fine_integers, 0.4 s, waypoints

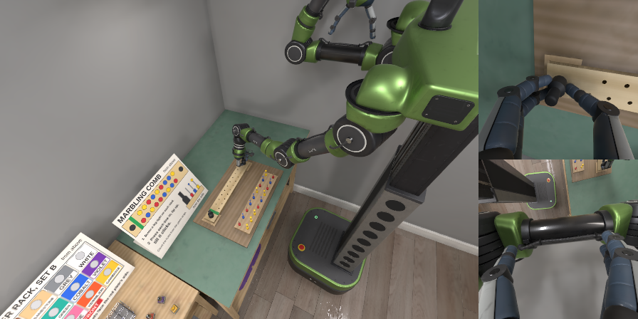R 260 -219 1526, 0 0 -100, 100 0 0, 126, tips 0 -75 146, 12 74 147, -12 74 147. L 625 69 856, 2 -22 -98, -12 97 -22, 19, tips 0 18 145, 12 -18 146, -12 -17 146. Base. Camera 77 759 1898, 42 -50 -76, -83 -55 -9
26017,-21947,152556,-22209,-22206,38,12610,0,-7485,14559,1152,7362,14674,-1151,7362,14674,62479,6878,85560,-1862,31091,-3407,1885,0,1847,14466,1152,-1791,14595,-1151,-1706,14610,0,0,0

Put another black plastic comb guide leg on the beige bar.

25996,-21959,152556,-22220,-22208,25,12610,0,-7483,14560,1151,7360,14675,-1152,7360,14675,62607,6682,85448,14859,28663,-2965,454,0,626,13963,1152,-806,14283,-1151,-879,14272,-46,-38,-6
